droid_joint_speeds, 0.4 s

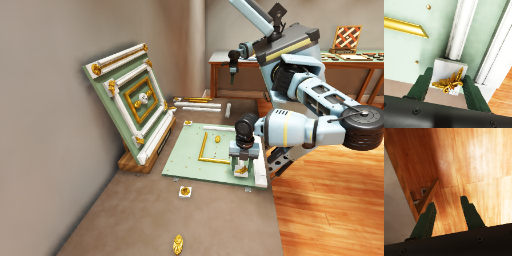R joints 86 102 -74 132 85 -76 30, 299 -452 98, 0 0 -100, 3 -100 0, 44. L joints 121 116 -115 137 -109 80 114, 227 485 52, 0 6 -100, -100 0 0, 53. Torso joints 421. Base. Camera 285 1068 623, 20 -82 -54, -98 -21 -5

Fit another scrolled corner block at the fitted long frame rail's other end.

[0.00, 0.00, 0.00, 0.00, 0.00, 0.00, 0.00, 0.60, -0.02, -0.04, -0.06, 0.00, -0.07, -0.05, 0.05, 0.61, 0.000, 0.000, 0.000, 0.000]
